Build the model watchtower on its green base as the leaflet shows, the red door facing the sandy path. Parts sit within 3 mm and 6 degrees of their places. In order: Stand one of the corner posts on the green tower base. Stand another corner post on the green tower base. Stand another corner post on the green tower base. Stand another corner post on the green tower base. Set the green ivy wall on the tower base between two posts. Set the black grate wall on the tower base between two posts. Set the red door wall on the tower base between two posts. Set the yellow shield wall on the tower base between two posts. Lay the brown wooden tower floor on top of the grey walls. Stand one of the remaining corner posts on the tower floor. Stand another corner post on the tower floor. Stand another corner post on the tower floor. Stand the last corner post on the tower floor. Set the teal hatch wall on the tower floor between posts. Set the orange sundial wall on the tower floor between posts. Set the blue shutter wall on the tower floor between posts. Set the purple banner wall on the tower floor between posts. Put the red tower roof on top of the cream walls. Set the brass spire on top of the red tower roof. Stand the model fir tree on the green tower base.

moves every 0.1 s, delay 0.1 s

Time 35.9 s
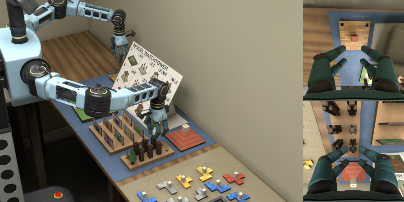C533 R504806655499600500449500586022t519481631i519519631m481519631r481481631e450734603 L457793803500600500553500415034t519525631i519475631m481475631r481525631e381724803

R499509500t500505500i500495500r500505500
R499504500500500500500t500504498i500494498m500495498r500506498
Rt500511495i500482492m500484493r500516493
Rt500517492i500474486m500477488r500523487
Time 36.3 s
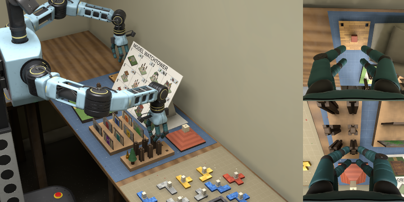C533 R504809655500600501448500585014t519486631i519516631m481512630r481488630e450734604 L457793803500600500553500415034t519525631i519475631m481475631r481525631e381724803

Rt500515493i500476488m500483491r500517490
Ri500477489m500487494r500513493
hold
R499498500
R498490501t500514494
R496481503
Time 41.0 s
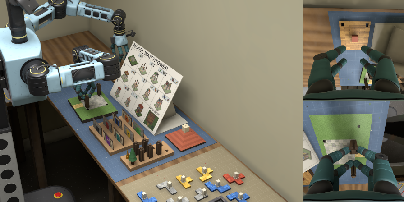C533 R418806731500600500411500455012t519486631i519515631m481506628r481494628e455733666 L457793804500600500553500415034t519525631i519475631m481475631r481525631e381724803

R500508499
R500508499
R499507499
R499505499
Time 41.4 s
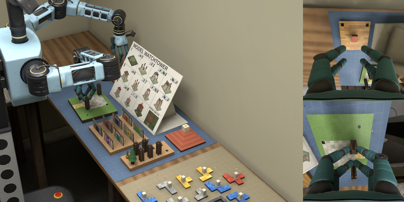C533 R419808731499600499411499455012t519486631i519515631m481506628r481494628e454734667 L457793804500600500553500415034t519525631i519475631m481475631r481525631e381724803

R499503498
hold
hold
hold
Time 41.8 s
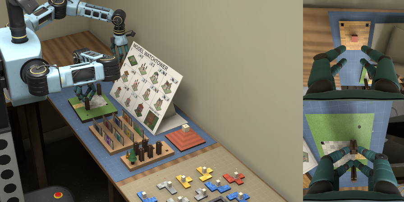C533 R419809731500600499411499454012t519486631i519514631m481506628r481494628e454735667 L457793804500600500553500415034t519525631i519475631m481475631r481525631e381724803

R500500499t500505499i500492497m500497499r500503499
R500499499t500499500i500499500m500501500r500501500
Rt500498500i500502500m500502500r500498500
Rt500496500i500504500m500504500r500496500
Rt500495500i500506500m500508501r500491501
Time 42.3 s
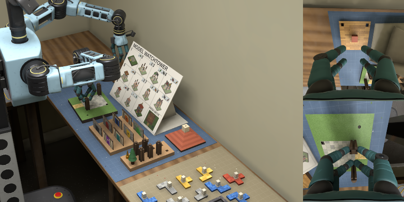C533 R419809731500600499411499454015t519485631i519516631m481508629r481493629e454735667 L457793804500600500553500415034t519525631i519475631m481475631r481525631e381724803

Rt500495500m500510502r500490502
Rt500498500i500502500m500509502r500491502
hold
R499497499m500504501r500496501
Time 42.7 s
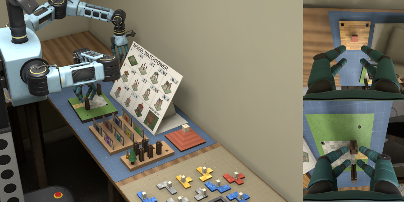C533 R419809731499600499411499455025t519479631i519521631m481517630r481484630e454735667 L457793804500600500553500415034t519525631i519475631m481475631r481525631e381724803

R499488499
R500479498
R506475493
R513476486500501500500i500499500m500499500r500501500
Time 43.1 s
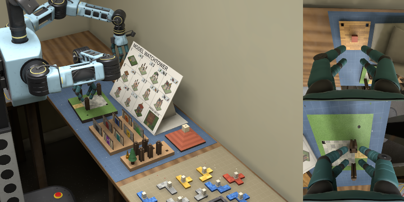C533 R419807731499600499411499455025t519480631i519521631m481520631r481480631e454734666 L457793804500600500553500415034t519525631i519475631m481475631r481525631e381724803

R525481473500505500500t500504499i500494498m500494498r500506498
R537484463500510500500t500501500i500499500m500500501r500501500
R545488454500516500500t500503499i500494499m500495499r500505499
R550490449500521500500t500499501i500501501m500502501r500498501
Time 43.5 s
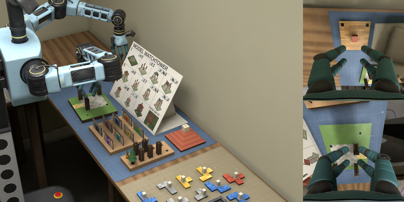C533 R425800726500600500409499458020t519482630i519518630m481517630r481483630e457730658 L457793804500600500553500415034t519525631i519475631m481475631r481525631e381724803

R552492447500525500500
R552494447499528500500
R553495447499531500500e495497438
R553496447499532500500e491497442
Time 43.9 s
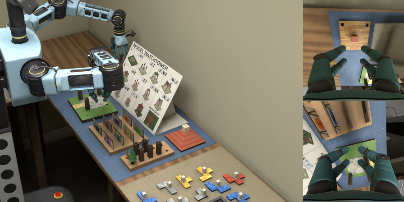C533 R440798711499600500402499480021t519481631i519518631m481519631r481482631e460729638 L457793804500600500553500415034t519525631i519475631m481475631r481525631e381724803

R553496446499534499500e487496443
R553497446499535499500
R553498446500536499500
R553498447500536499500
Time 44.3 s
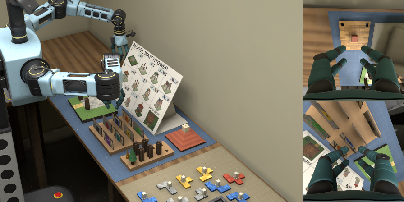C533 R457796695499600500401499514022t519481631i519519631m481519631r481481631e457728620 L457793804500600500553500415034t519525631i519475631m481475631r481525631e381725803

R553499447499535499500
R553499447499535499500
R553500447499533500500
R553501447499532500500e488501480
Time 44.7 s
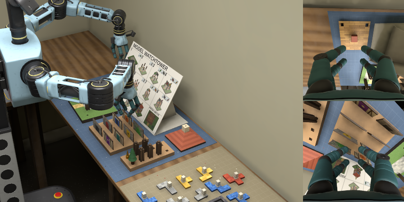C533 R474796680500600501413499549022t519481631i519519631m481519631r481481631e452729607 L457793803500600500553500415034t519525631i519475631m481475631r481525631e381725803

R552501447499530499500
R553502448499527499500
R552503448499524499500
R552505448499520499500
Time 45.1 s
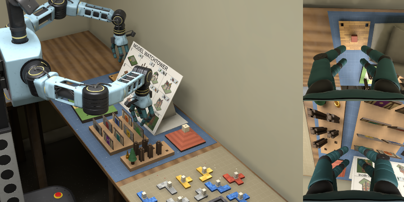C533 R490796664499600501433499574022t519481631i519519631m481519631r481481631e448730601 L457793803500600500553500415034t519525631i519475631m481475631r481525631e381724803

R547507453499514499500
R540509460
R529511471
R518512482
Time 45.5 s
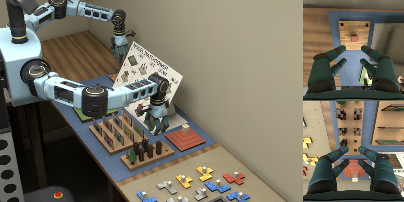C533 R505798650499600500447499585022t519481631i519519631m481519631r481481631e448731600 L457793803500600500553500415034t519525631i519475631m481475631r481525631e381724803

R509510491
R504507496
hold
hold
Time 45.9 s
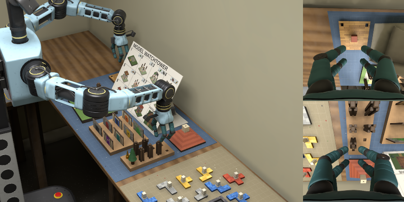C533 R510802645500600500448500585022t519481631i519519631m481519631r481481631e449732602 L457793803500600500553500415034t519525631i519475631m481475631r481525631e381724803

hold
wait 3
R498499501
R498498502
hold
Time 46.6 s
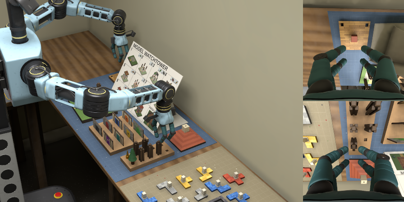C533 R510802645500600500448500585022t519481631i519519631m481519631r481481631e449733602 L457793803500600500553500415034t519525631i519475631m481475631r481525631e381724803

hold
hold
hold
R498508500
R498517500
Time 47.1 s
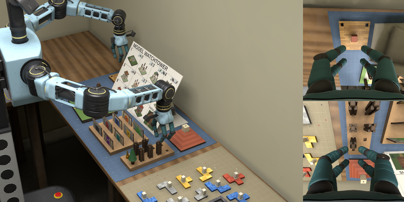C533 R510802646500600500448500585022t519481631i519519631m481519631r481481631e449733602 L457793803500600500553500415034t519525631i519475631m481475631r481525631e381724803

R498524500
R499525500t500506500i500495500m500495500r500505500
R499519500
R499512500i500495500m500495500r500505500
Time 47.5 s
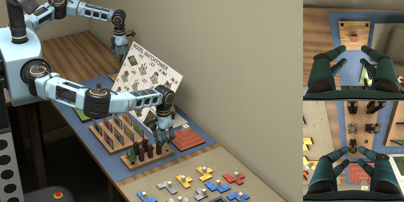C533 R510809646500600500448500585017t519484632i519517631m481517631r481483631e449734603 L457793803500600500553500415034t519525631i519475631m481475631r481525631e381724803

Rt500504498i500494498m500495498r500505498
Rt500510495i500484493m500486494r500513494
Rt500514493i500478489m500482490r500518490
Rt500512494i500480490m500486493r500513493
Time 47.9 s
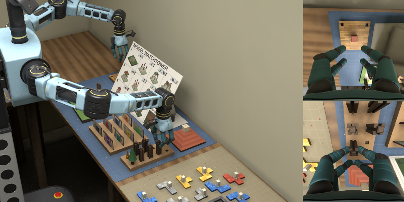C533 R510811646500600500448500585012t519486631i519515631m481507628r481493628e450735603 L457793803500600500553500415034t519525631i519475631m481475631r481525631e381724803

Rt500514495i500479490m500489495r500511495
Rt500515494i500477489m500487494r500513494
R498498500t500517493i500474487m500485492r500516492
R498490500i500475487r500515492
R496480503t500515493i500476488m500487493r500513493
R490470512501497500500t500514494i500478489m500488494r500512494e499488498 Le501501499
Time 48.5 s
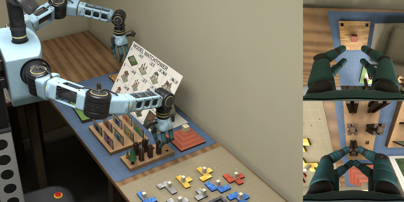C533 R510811646500600500448500585011t519487630i519514631m481506627r481495627e449735603 L457793803500600500553500415034t519525631i519475631m481475631r481525631e381724803

R482465523500494500500i500479490m500489494r500511494
R473466538500488500500t500513495m500490495r500510495
R465470549500483500500i500480491
R460477557500478500500
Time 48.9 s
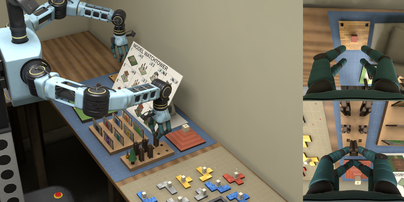C533 R506802651500600500443500582011t519487630i519514631m481506628r481495627e449732602 L457793803500600500553500415034t519525631i519475631m481475631r481525631e381724803

R457482560500474500500t500512495m500491495r500509495
R455487562500470501500i500481492m500491496r500509496
R455490562500468501500
R455493563500466501500e516492533
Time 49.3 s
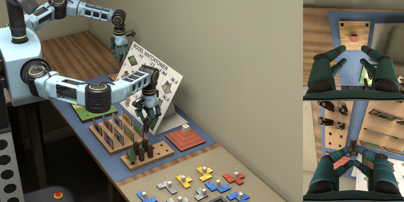C533 R494795668501600500425501566012t519487631i519514631m481506628r481494628e451730605 L457793803500600500553500415034t519525631i519475631m481475631r481525631e381724803

R454495563500465500500t500511496m500492496r500508496
R454497563501464500500i500482492
R454499563501463501500r500507496
R455501563501463501500m500493496
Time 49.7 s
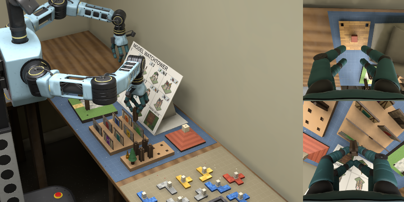C533 R480794687501600499406501535012t519486631i519515631m481506628r481494628e455727616 L457793803500600500553500415034t519525631i519475631m481475631r481525631e381724803

R454502563500464501500
R454504563501465500500
R455505563501467500500
R455507562501469500500
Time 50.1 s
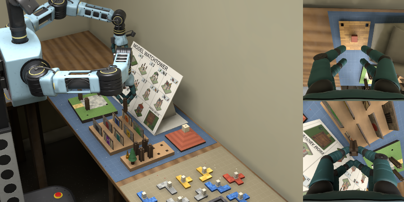C533 R467794706500600499400500498012t519486631i519515631m481506628r481494628e459727631 L457793804500600500553500415034t519525631i519475631m481475631r481525631e381724803

R455509562501471500500e498505563
R455512562501474500500e493506566
R456514560501478500500
R460518554501485500500
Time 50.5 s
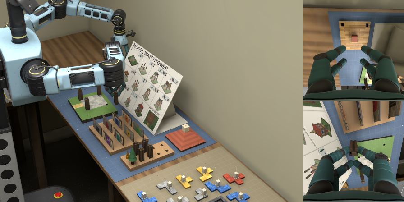C533 R453797725500600499406500467012t519486631i519515631m481506628r481494627e459729650 L457793804500600500553500415034t519525631i519475631m481475631r481525631e381724803

R466520546501491500500i500481491m500492496r500508496
R476522533
R485521520
R493516510
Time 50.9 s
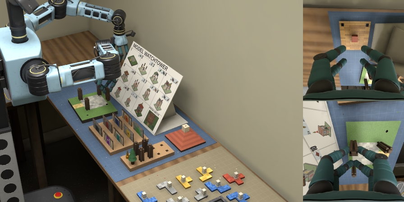C533 R442803740500600499411500454012t519486631i519514631m481506628r481494627e454732666 L457793804500600500553500415034t519525631i519475631m481475631r481525631e381724803

R497510504
hold
hold
hold
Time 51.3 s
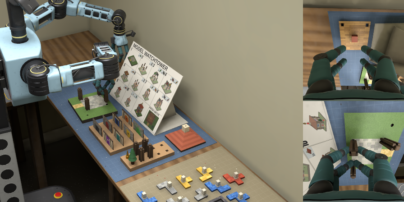C533 R440807743500600500411500454012t519486631i519514631m481506628r481494627e453735670 L457793804500600500553500415034t519525631i519475631m481475631r481525631e381724803

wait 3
R500500497
hold
R500500497
hold
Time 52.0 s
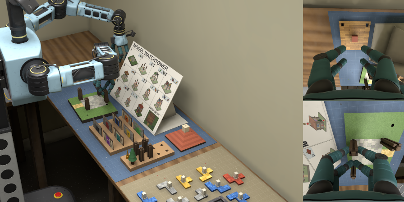C533 R440807743500600500411500454012t519486631i519514631m481506628r481494627e453735669 L457793804500600500553500415034t519525631i519475631m481475631r481525631e381724803

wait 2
R501502498
R501505497501500501500
R501508497
R501508498
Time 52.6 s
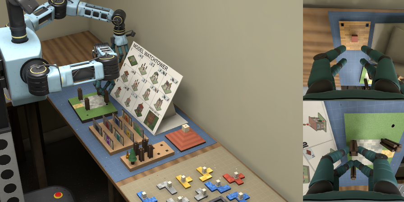C533 R441808743500600500411500454012t519486631i519514631m481506628r481494627e453735669 L457793804500600500553500415034t519525631i519475631m481475631r481525631e381724803

R500508499
R500508499
hold
hold
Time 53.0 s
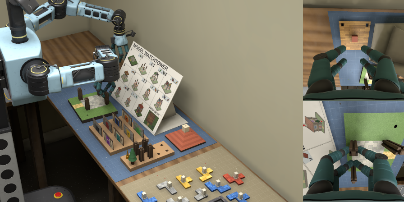C533 R441810743499600501411500454012t519486631i519514631m481506628r481494627e453737669 L457793804500600500553500415034t519525631i519475631m481475631r481525631e381724803

hold
hold
Rt500506498i500490496m500496498r500504498
R499499499t500501500i500501500m500499500r500499500
Rt500498500i500502500m500502500r500498500
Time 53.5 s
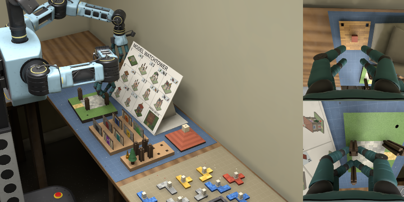C533 R441811743499600501411500454012t519486631i519515631m481506628r481494628e453737669 L457793804500600500553500415034t519525631i519475631m481475631r481525631e381724803

Rt500496500i500504500m500504500r500496500
Rt500494500i500505500m500508501r500493501
Rt500495500m500509502r500491502
R500499498i500502500m500509502r500491502
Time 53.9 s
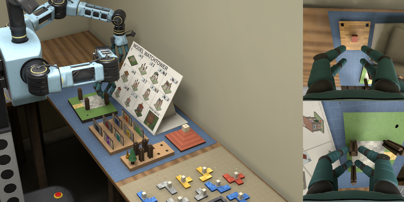C533 R441811743499600501411500454022t519481631i519520631m481512628r481488628e453737669 L457793804500600500553500415034t519525631i519475631m481475631r481525631e381724803

Rt500499500m500507502r500493502
R500497498
R499487499
R499476498
